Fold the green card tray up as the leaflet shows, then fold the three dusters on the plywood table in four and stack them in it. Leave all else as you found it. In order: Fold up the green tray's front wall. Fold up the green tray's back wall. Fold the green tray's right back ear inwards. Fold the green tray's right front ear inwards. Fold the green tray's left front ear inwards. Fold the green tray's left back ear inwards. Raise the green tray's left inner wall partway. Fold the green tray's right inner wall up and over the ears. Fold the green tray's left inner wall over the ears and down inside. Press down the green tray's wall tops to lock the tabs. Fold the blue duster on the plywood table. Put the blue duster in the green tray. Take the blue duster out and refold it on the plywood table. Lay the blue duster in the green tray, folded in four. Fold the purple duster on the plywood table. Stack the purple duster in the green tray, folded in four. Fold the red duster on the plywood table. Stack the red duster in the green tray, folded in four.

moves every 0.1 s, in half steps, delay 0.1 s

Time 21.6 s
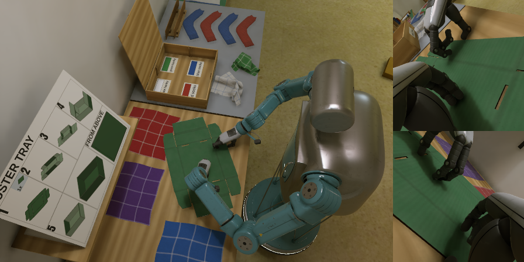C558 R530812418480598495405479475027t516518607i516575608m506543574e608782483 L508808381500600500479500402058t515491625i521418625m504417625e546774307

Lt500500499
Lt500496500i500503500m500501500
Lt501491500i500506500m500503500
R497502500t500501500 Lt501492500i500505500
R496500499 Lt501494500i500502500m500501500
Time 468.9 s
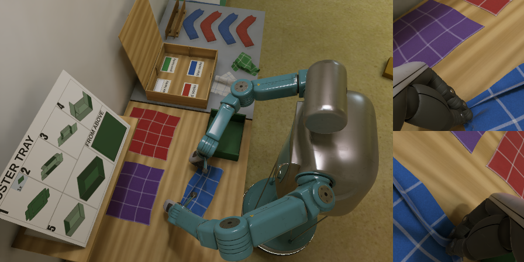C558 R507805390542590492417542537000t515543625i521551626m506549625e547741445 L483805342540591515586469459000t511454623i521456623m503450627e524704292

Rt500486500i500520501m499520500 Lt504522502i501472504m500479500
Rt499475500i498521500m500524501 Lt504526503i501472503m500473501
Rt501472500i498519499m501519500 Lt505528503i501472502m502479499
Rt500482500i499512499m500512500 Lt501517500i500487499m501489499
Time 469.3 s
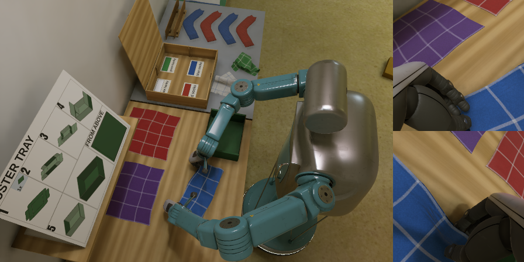C558 R507805390542590492417542537018t515534624i522566626m504566625e547741445 L483805342540591515586469459019t514468624i521435627m503433627e524704292

Rt500492500i499506500m500505500 Lt500508499m501497499
hold
Lm500501500
Rt500501500
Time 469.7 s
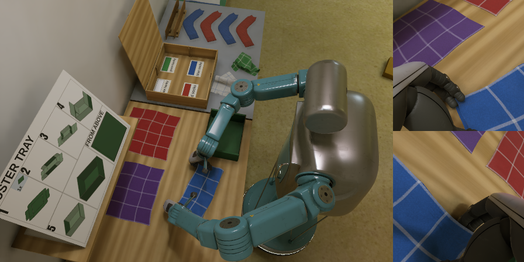C558 R507805390542590492417542537046t515516625i521577625m504577625e547741445 L483805342540591515586469459046t515484624i521423626m504422626e524704292

R499500501i501501500
R497500503 L497500500
R494498503 L494498503
R494496503 L493496504
R494494503 L494494503
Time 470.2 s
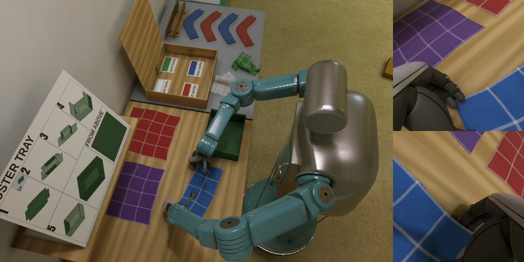C558 R506805390542590492417542537046t515517624i522577625m504577625e547741445 L482805342540591515586469459046t515484624i521422626m504423625e524704292

R494494503 L494494503
R493492504 L493492504
R492488503 L493488504
R492484503 L492482503e504498493
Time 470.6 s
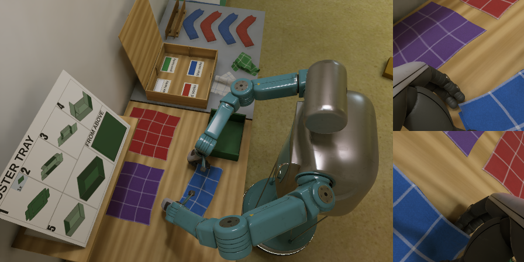C558 R505804391542590492417542537046t515517624i522578625m504577625e547740445 L481804343540591515586469459046t515484624i521422626m504423625e524704293

R492478503 L492476503e504496493
R493470504 L492472503e504490496
R494464503 L493466504e504486496
R497464503 L496464501e508480497
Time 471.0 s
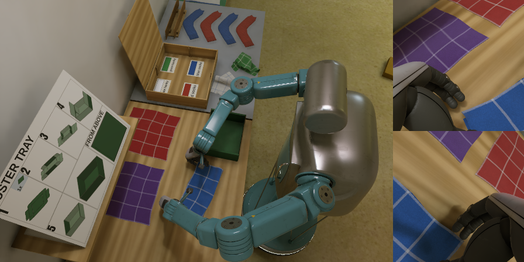C558 R503799391542590492417542537046t515517624i522578625m504577625e546737446 L479799344540591515586469459046t515484624i521422626m504423625e525703292

R497464500 L499464501e507478499
R500472500 L500474500e506486497
L500486500e504494496
R500498500
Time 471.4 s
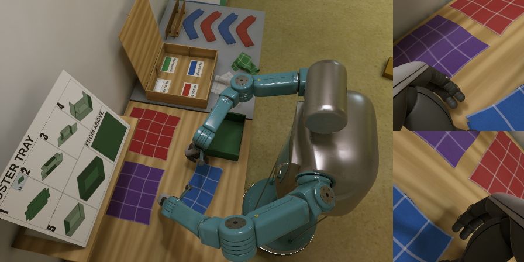C558 R503792392542590492417542537046t515517624i522578625m504577625e545734446 L478792344540591515586469459046t515484624i521422626m504423625e526699291

hold
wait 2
L500500497
L497496489499500501500
L496488476497500503500
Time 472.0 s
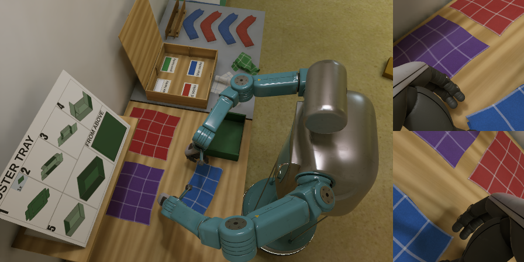C558 R503792392542590492417542537046t515517624i522578625m504577625e545733446 L478792344540591515586469459046t515484624i521422626m504423625e527699291

L493482465494500506500
L493476453493498507500
L491472443493498507500e524476479
L493468434493498507500e528476474
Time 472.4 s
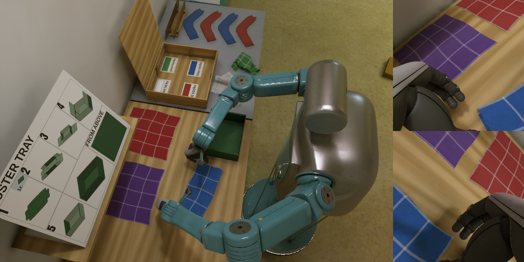C558 R503792392542590492417542537046t515517624i522578625m504577625e545733446 L477789338537592513587471460046t515484624i521422626m504423625e530696287

L496464425493498507500e537476466
L503462418492498509500
L507464414492498509500
L513466414492498506500e551486457
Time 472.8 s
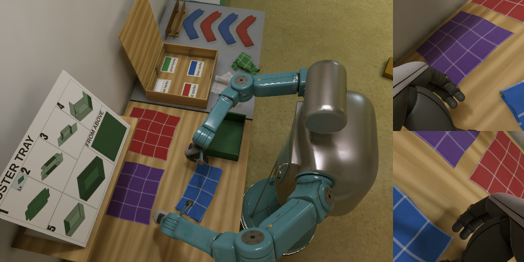C558 R503792392542590492417542537046t515517624i522578625m504577625e545733446 L476782323531595509589474463046t515484624i521422626m504423625e537691280

L518470414494498506500e554490457
L527474419494500506500e558496456
L531482426497502506500e559506455
L535490436500504503500
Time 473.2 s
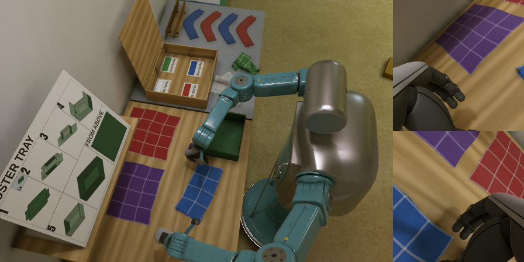C558 R503792392543590492417542537046t515517624i522578625m504577625e545734446 L478775305526596505591477465046t515484624i521422626m504423625e549690270

L538498448503504503500
L541508462504508501500
L538516479507512501500e545544463
L534522494507514501500e538554467
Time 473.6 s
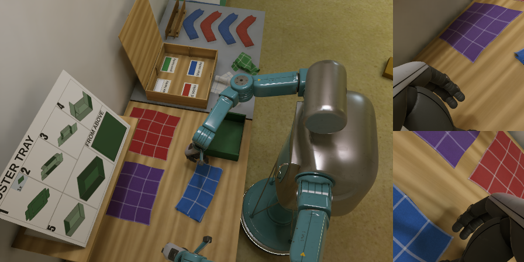C558 R503792392542590492417542537046t515517624i522578625m504577625e545734446 L487774291523597506590481462046t515484624i521422626m504423625e561695260

L531528511508518503500e530562473
L524532527508522503500e517566480
L517530542510524504500e508568486
L513528555508528506500e500570492
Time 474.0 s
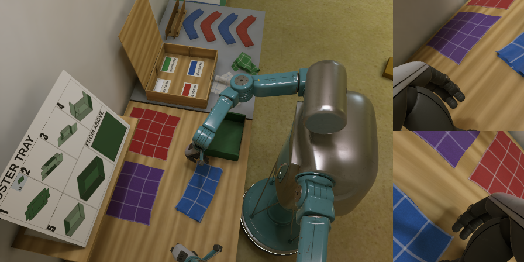C558 R503792392542590492417542537046t515517624i522578625m504577625e545734446 L493779293521597509585486449046t515484624i521422626m504423625e567707254

Re501500501 L509524565507532507500e487566499
L502518572507534507500
L500512576506534508500
L499504578503534511500e469546514
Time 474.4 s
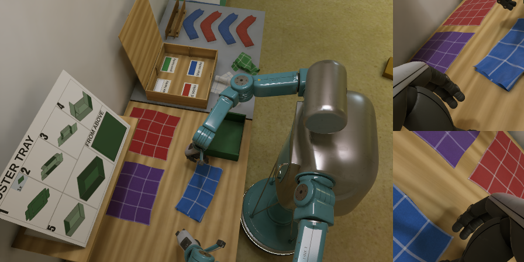C558 R503792392542590492417542537046t515517624i522578625m504577625e545734446 L495784304519598510574492433046t515484624i521422626m504423625e565721254

L497498576500534511500e462534518
L494494574500534511500e459526521
L496492569499532513500e462522521
L497490562499530513500e466516520
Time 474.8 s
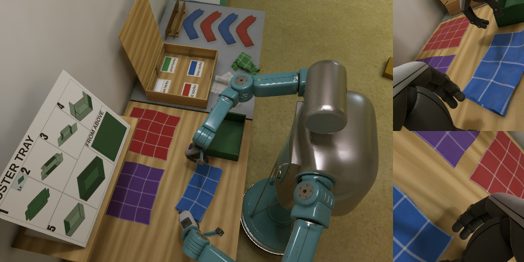C558 R503792392542590492417542537046t515517624i522578625m504577625e545734446 L495784322513599507552499415046t515484624i521422626m504423625e558729258

L499490555497528511500e466510520
L497488548497524511500e470506518
L499488541496520510500e476504516
L500490531496518510500e476498516
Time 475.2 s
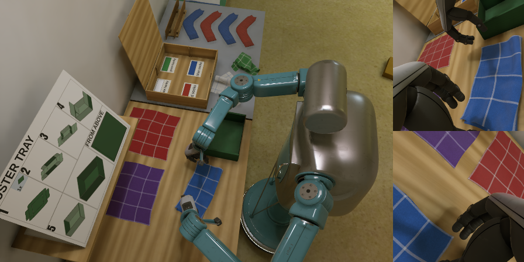C558 R503792392543590492417542537046t515517624i522578625m504577625e545734446 L494782334505600503534501406046t515484624i521422626m504423625e550732262

L500492525496514507500
L499494516499508504500
L500496508
L500498503500502500500
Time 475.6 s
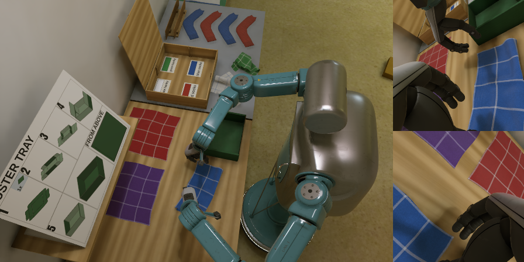C558 R503792392543590492417542537046t515517624i522578625m504577625e545734446 L494781340500600500524500403046t515484624i521422626m504423625e546732265

hold
hold
hold
R508498494499486504500t500499500m500501500 L497504508500506500500m500499500
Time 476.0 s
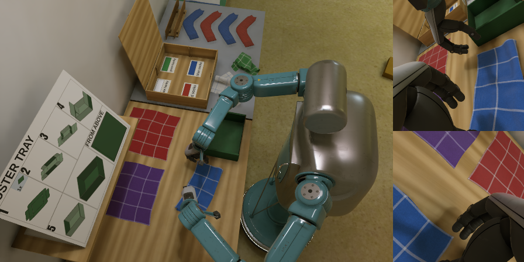C558 R503792392542590492417542537046t515517624i522578625m504577625e545734446 L494780340500600500523500403046t515484624i521422626m504423625e546732265

R517496489496472507500 L492506517500514500500
R520496486496466510500 L489506523500516500500
R518498484496468510500 L490506521500516500500
R517498483496468510500 L493508521500516500500
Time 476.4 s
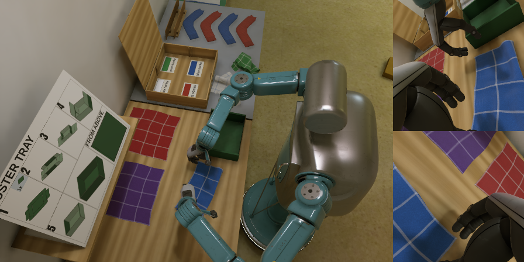C558 R506791390539592497411539523047t515516624i522578625m504578625e546734450 L492781343500600500516500401046t515484624i521422626m504422626e543734268

R517498483496466510500 L494510523500516500500
R516498482493466510500e501494516 L494512523500516500500
R514498480493466510500 L494512523500516500500
R514496480496466510500 L496512521501516501500
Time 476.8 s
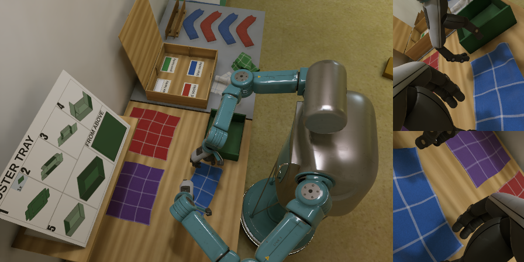C558 R509791386532595503405532499047t515516624i522578625m504578625e546734453 L491783347501600500504500400046t515484624i521422626m504422626e538737273

R514498480496466510500 L497514523501516501500
R510498479496466510500 L500514523500516500500
R510500479494468508500 L500514523500518500500
R508500477496468510500 L500514523499518501500
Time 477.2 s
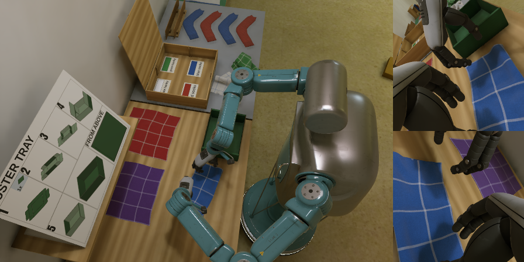C558 R511790382523597507406524474047t515516624i522578625m504578625e547734455 L490786352500600500492500400046t515484624i521422626m504422626e535739278

R508500477496466510500 L503516523499516501500
R507500479494466508500 L504516524500516500500
R504500479494466508500 L506518523501514499500
R503504475494466508500 L507518527501514499500
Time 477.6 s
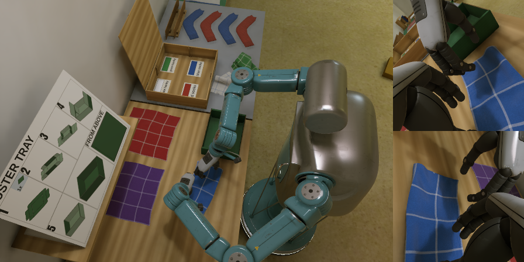C558 R513790377514599508414517451047t515516624i522578625m504578625e547735456 L491789357500600500479500402046t515484624i521422626m504422626e531742283

R503506472493466507500 L510520527500514500500
R500510469492466506500e500504494 L513522530500516500500e489508523
R500514466492466506500 L510524527503514500500e489508523
R497516466492466506500 L507524524503514500500
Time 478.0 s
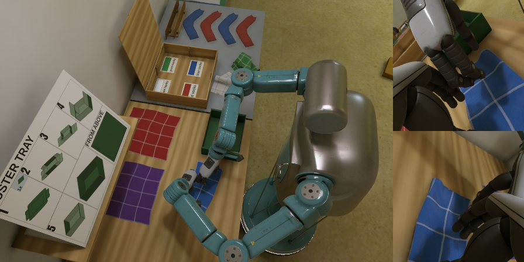C558 R513792371507600506429509430047t515516624i522578625m504578625e547736456 L493794363501600501469501405046t515484624i521423626m504422626e529744288

R497522466492466506500 L507526521503514500500
R496526470492466506500 L506528517500510500500
R499532473494468506500 L504530510500506500500
R499544479496478504500e510542482 L501532507500504500500
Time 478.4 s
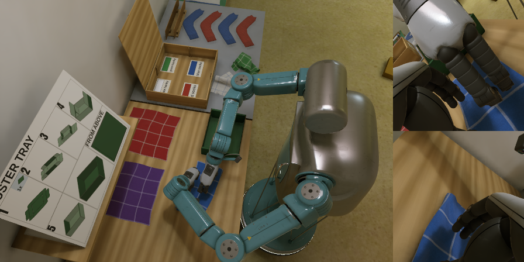C558 R512796364502600502448502414047t515516624i522578625m504578625e547739452 L494799367501600502460502408046t515484624i521423626m504422626e528747293

R497552486497488503500e514552483 L501532504
R499538493499494501500 L500520503
hold
L500500500
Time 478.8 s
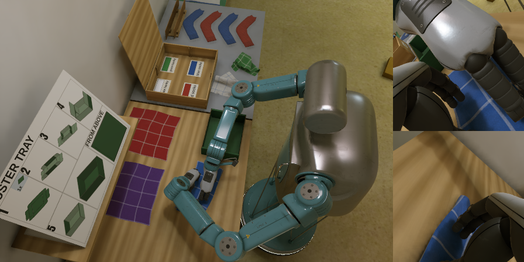C558 R511805361500600500458500409047t515516624i522578625m504578625e549747449 L495805368501600502458502409046t515484624i521423626m504422626e528750295

hold
hold
R499504501 L500506500
R499510501 L500510500
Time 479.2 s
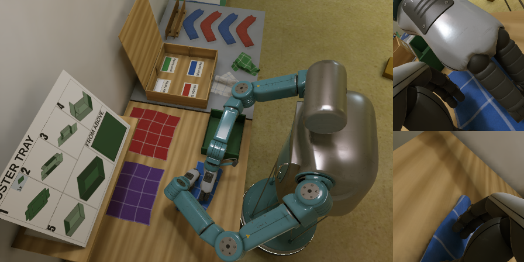C558 R511805361499600500459499409047t515516624i522578625m504578625e549747449 L495805368501600502458502409046t515484624i521422626m504422626e528750295

R500512503 L500512500
R500512500497500500500 L500512500
R499512501 L500512500
R500512503 L500510500
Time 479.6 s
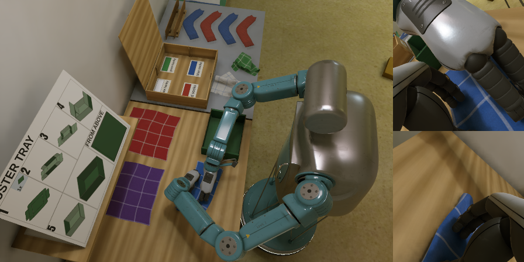C558 R511808361499600499459498409047t515516624i522578625m504578625e550749449 L495808368501600502459502409046t515484624i521423626m504422626e528751295

R501508501 L500506500
L500506500
hold
Lt500500501
hold
Rt500505500i499495500m500495500 Lt500495500i500505500m500505500
hold
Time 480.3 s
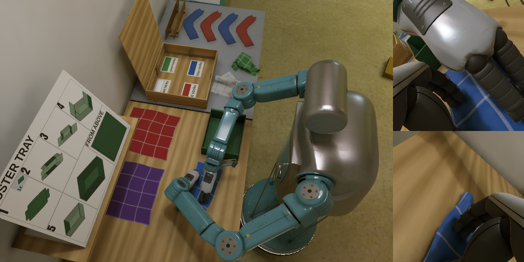C558 R511808361499600499459498409047t515516624i522578625m504578625e550749449 L495808369501600502459502409047t515484625i521423626m504422625e528751296

Ri500495500m500495500 Lt500495500i500506500m500505500
Rt500505500i500495500m500495500 Lt500495500i500506500m500505500
Ri500495500m500495500 Li500506500m500505500
Rt500505500i500495500m500495500 Lt500495500i500506500m500505500
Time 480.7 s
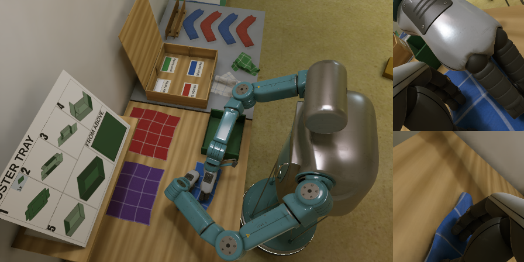C558 R511808361499600499459499409039t515519624i521572625m504572625e550749449 L495808369501600502459502409038t515481625i521429626m504428625e528751296

Rt500505500i500495500m500494500 Lt500495500i500506500m500505500
Rt500505500i500495500m500494500 Lt500495500i500506500m500505500
Rt501506500i500495500m500494500 Lt500494500i500506500m500505500
Rt501506500i500495500m500494500 Lt500494500i500507500m500505500
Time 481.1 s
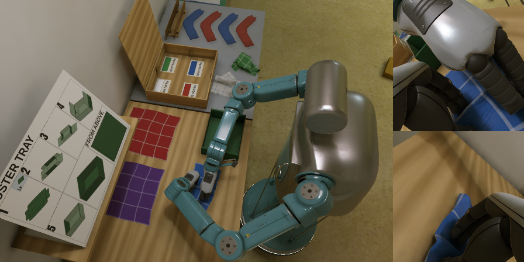C558 R511808361499600499459499409030t514521625i521566625m504567626e550749449 L495808369501600502459502409029t515479625i521435626m504433625e528751296

Rt501506500i500495500m500494500 Lt500493500i500507500m500505500
Rt500507500i500495500m500494500 Lt500493499i500507499m500505500
Rt500507500i500495500m500494500 Lt500493499i500508499m500505500
Rt500507500i500495500m500494500 Lt500494499i500507499m500505500
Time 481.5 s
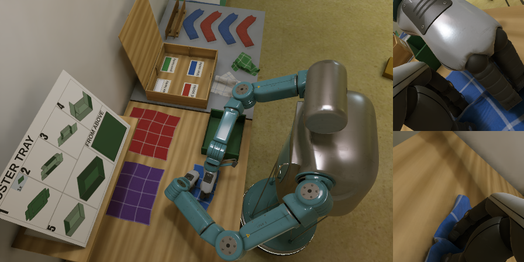C558 R511808361499600499459499409019t515526625i521560625m504560626e550749449 L495808369501600502459502409017t515474625i521443626m504440625e528751296

Rt501508499i500495500m500494499 Lt500495500m500505500
Rt501508499i500494500m500493499 Lt500495500i500506499m500505500
Rt501508499i500494499m500494499 Lt500495500m500505500
Rt501503500i500493499m500494500 Lt500493500m500505500
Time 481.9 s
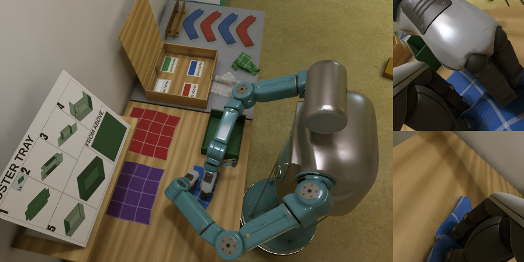C558 R511808361499600499459498409006t515533625i521554626m504552626e550749449 L495808369501600502459502409006t515469625i521449626m504446625e528751296

Rt501508498m500497499 Lt500498500m500506500
Rt502520493i499488495m501493496 Lt500491498i499504499m500503499
Rt504530488i498481492m501490494 Lt502480493i498512495m500506496
Rt504532486i497480490m501489493 Lt503470488i497518491m501509494
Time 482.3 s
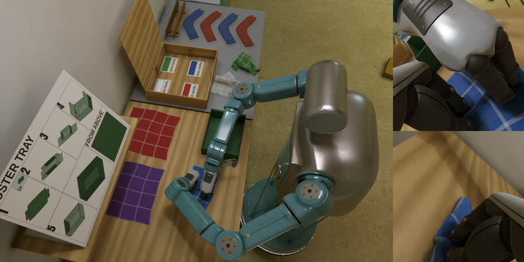C558 R511808361499600498459498409002t514533625i522551626m504550626e550749449 L495808369501600502458502409003t515469626i522451625m504450626e528751296

Rm501489494 Lt504467486i497520490m501511494
Rt505533486m503489494
Lm499509495
hold
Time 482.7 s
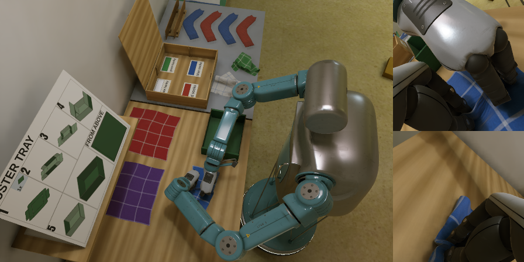C558 R511808361499600498459498409000t514534625i521549625m502550626e550749449 L495808369501600502459502409000t515466625i522452625m506451625e528751296

hold
Lt504467486m501509495
hold
hold
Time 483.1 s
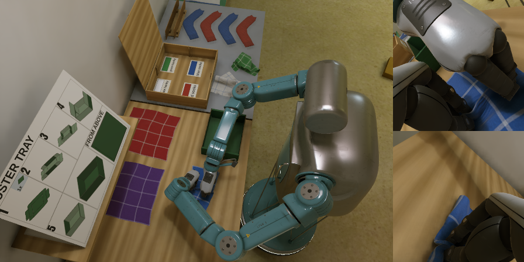C558 R511808361499600498459498409000t515534625i522549625m508550626e550749449 L495808369501600502459502409000t515466625i522452625m502452624e528751296

R501490499 L499492499
R501474499501500499500 L499476499
R501462499 L499464499m503509496
R504460499501498499500 L500460500500498500500
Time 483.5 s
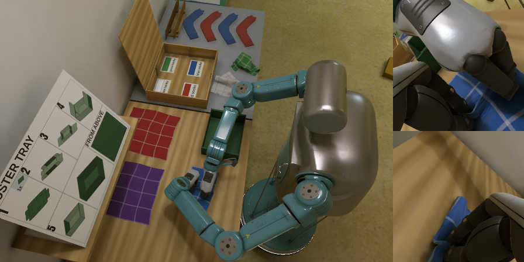C558 R511806361499600499459499409000t515535625i522549625m508550626e550748449 L495806369501600502458502409000t515466625i522452625m502452624e528750295

R503460500501496499500 L500460500500496500500
R504458501500496500500 L500460500
R506458503500496500500 L501460501500496500500e496478490
R507460504500496500500 L503460503500496500500
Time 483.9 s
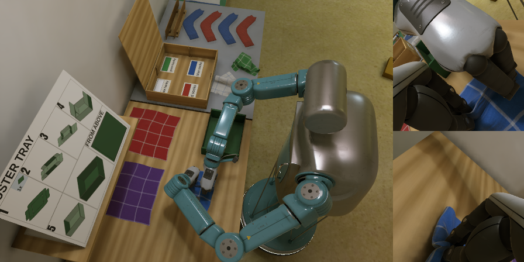C558 R511798361500600499460499408000t515535625i522549625m508550626e548744450 L495799369501600502460502408000t515466625i522452625m506453625e527747293

R506462506500496500500 L503460503500496500500
R507464507500496500500e494474511 L503462503500496500500
R507464510500496500500 L504464504500496500500
R510466510500494500500 L506466506500494500500
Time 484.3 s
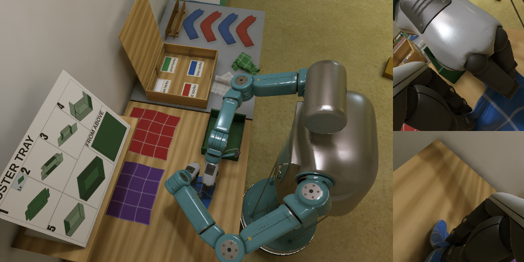C558 R513789363499600499463499407000t515535625i522549625m508550626e547739453 L496789369501600502463502407000t515466625i522452625m506453625e527743291

R510468513501494499500 L507466510500494500500
R513468516501494499500 L507466513501494501500
R514468520500492500500 L510468516501494501500
R516468521499492499500 L513468518500492500500
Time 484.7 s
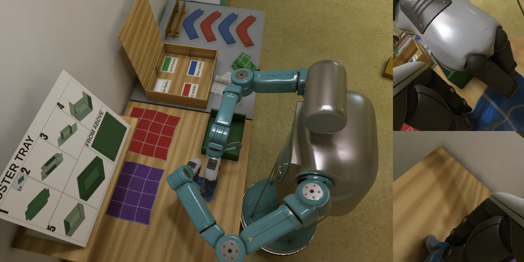C558 R515782365499600500467500406000t515535625i522549625m508550626e547735456 L498782371501600502467502406000t515466625i522452625m506453625e526741291

R516470524499494499500 L514468520500492500500
R518472527500494500500 L514470523500494500500
R520472528500494500500 L517472525500494500500
R518474527501494499500 L517472525500494500500
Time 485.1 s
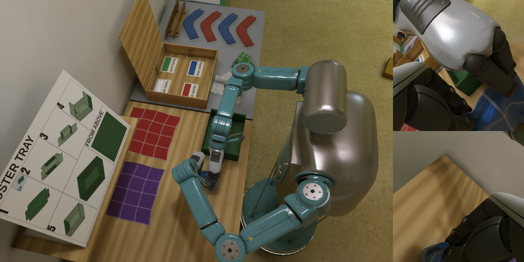C558 R518775370499600499472499404000t515535625i522549625m508550626e548733462 L501775375501600502472502404000t515466625i522452625m506453625e525738291

R513486518501496499500 L510482516500496500500
L503494506
R500500500
hold
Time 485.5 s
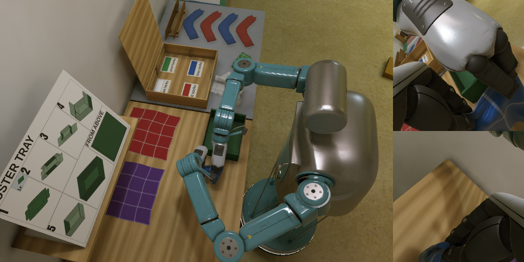C558 R521772374499600499475499403000t515535625i522549625m508550626e549731466 L503772379501600502475502403000t515466625i522452625m506453625e524737292

hold
hold
hold
hold
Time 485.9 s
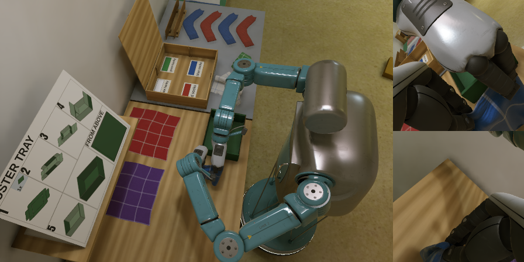C558 R521772374500600499475499403000t515535625i522549625m508550626e549731466 L503772379501600502475502403000t515466625i522452625m506453625e524737293

hold
hold
hold
hold
